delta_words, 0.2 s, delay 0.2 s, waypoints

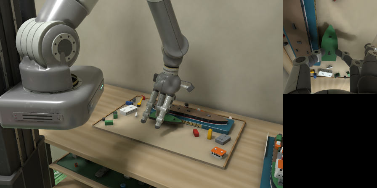R 96 504 1015, -10 99 6, -51 0 -86, 32, tips 0 -28 176, 30 111 168, 0 28 179, -30 112 168. Base. Camera 567, 0 39 92, 100 -1 0

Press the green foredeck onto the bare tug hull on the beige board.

R right 98 up 32 tipaway 0 close 15t500523491i500491505m500467486r500498501 B500500500
